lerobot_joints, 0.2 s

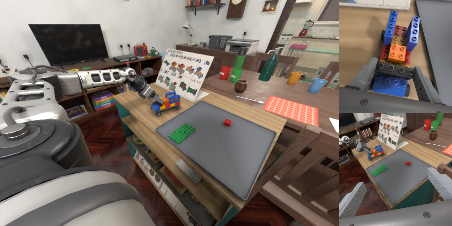R joints 66 68 -16 135 -73 66 13, 340 -135 380, 51 77 -38, 85 -53 4, 110. L joints 84 91 -94 83 -65 42 -36, 479 541 87, 65 -18 -73, -27 -96 0, 63. Torso joints 319. Base. Head 46 36. Camera 101 63 428, 56 58 -59, 72 -70 0
{"right_j1.pos": 66.5, "right_j2.pos": 67.5, "right_j3.pos": -16.4, "right_j4.pos": 135.3, "right_j5.pos": -73.1, "right_j6.pos": 65.6, "right_j7.pos": 12.8, "right_grip.pos": 100, "left_j1.pos": 84.0, "left_j2.pos": 90.9, "left_j3.pos": -94.2, "left_j4.pos": 83.0, "left_j5.pos": -64.6, "left_j6.pos": 42.2, "left_j7.pos": -36.5, "left_grip.pos": 57, "t1.pos": 319.3, "forward.pos": 0.0, "left.pos": 0.0, "turn_left.pos": 0.0, "pan.pos": 45.9, "tilt.pos": 36.0}

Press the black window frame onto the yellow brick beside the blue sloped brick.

{"right_j1.pos": 66.6, "right_j2.pos": 67.4, "right_j3.pos": -16.5, "right_j4.pos": 135.2, "right_j5.pos": -73.2, "right_j6.pos": 65.7, "right_j7.pos": 12.8, "right_grip.pos": 100, "left_j1.pos": 84.0, "left_j2.pos": 90.7, "left_j3.pos": -94.2, "left_j4.pos": 82.7, "left_j5.pos": -64.3, "left_j6.pos": 42.6, "left_j7.pos": -36.5, "left_grip.pos": 47, "t1.pos": 319.3, "forward.pos": 0.0, "left.pos": 0.0, "turn_left.pos": 0.0, "pan.pos": 45.9, "tilt.pos": 36.0}
